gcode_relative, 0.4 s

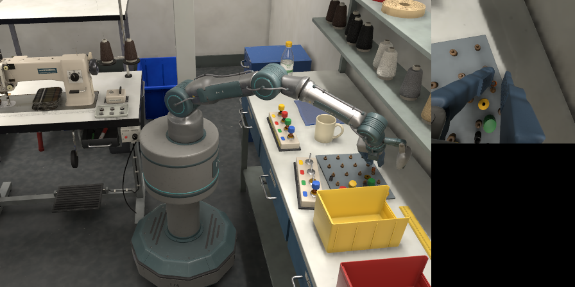R 789 -201 51, 33 43 -84, 90 -41 14, 19. Camera 357 -1580 1025, -10 82 -56, 99 12 0

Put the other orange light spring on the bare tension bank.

G91 G1 X0.0 Y1.8 Z-4.7
